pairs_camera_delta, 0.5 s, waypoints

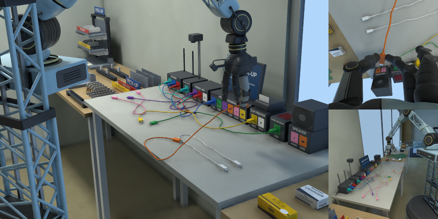R 269 -29 1561, 11 95 29, -17 -27 95, 12, tips 0 -21 175, 30 95 176, 0 15 177, -30 95 176. Base. Camera 705, -4 -94 -33

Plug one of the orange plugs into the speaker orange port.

position x=+113 y=+91 z=-9 rotation rx=-1.6 ry=-20.0 rz=-8.4 grip=-12 thumb thumb_x=+0 thumb_y=+15 thumb_z=-5 index index_x=+0 index_y=+0 index_z=+0 middle middle_x=+0 middle_y=-21 middle_z=-9 ring ring_x=+0 ring_y=+0 ring_z=+0 | base forward=+0 left=+0 turn_left=+0.0
